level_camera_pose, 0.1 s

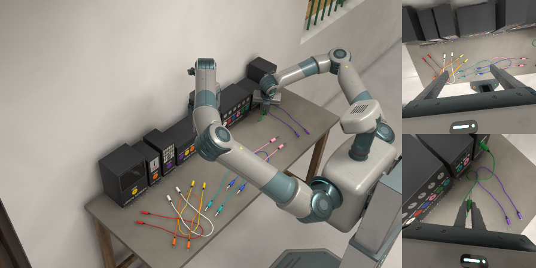R 349 1485 1733, 5 94 35, 99 0 -15, 14. L 36 1224 1370, 0 100 0, 68 0 73, 128. Base. Camera 1580, 1 69 73, 100 -2 0
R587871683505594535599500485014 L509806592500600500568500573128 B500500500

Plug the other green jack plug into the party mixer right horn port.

R581872684487594532593500537000 L509806593500600500568500573128
